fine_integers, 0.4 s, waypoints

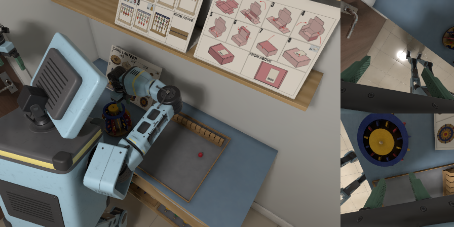R 467 -82 228, 0 0 -100, 93 -36 0, 49. L 377 414 462, 0 1 -100, 0 -100 -1, 110. Base. Camera -287 -538 1157, 63 17 -76, 26 -97 0
46677,-8213,22849,25862,17796,70,4931,37700,41391,46249,-31317,-38,37,11000,0,0,0

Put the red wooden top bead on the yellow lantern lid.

44677,-22576,17677,25862,17796,-24,4931,37679,41411,46281,-31312,-42,30,11000,-9,-5,2
